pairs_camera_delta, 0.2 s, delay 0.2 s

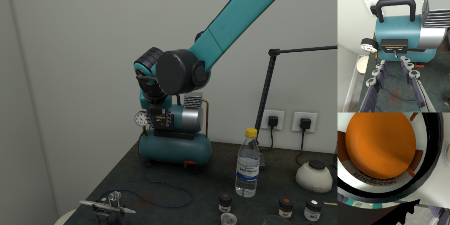R 835 -73 547, 2 94 33, 96 7 -26, 116. L -30 27 740, 3 51 86, 100 -2 -2, 35. Camera 490, -2 -94 -33

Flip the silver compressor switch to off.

R: position x=+0 y=+0 z=+0 | L: position x=-5 y=+18 z=+22 rotation rx=-0.4 ry=-0.1 rz=+0.3
